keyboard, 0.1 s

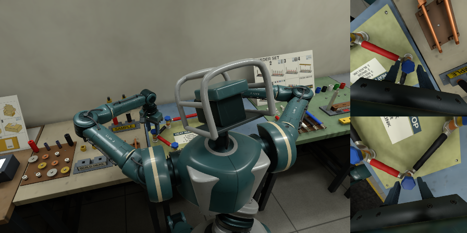R 229 730 852, 0 100 0, -7 0 100, 44. L -155 729 819, 0 100 0, -86 0 52, 44. Base. Camera 822, -3 62 79, 100 6 0

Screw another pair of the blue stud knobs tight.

R> q12 L> q12
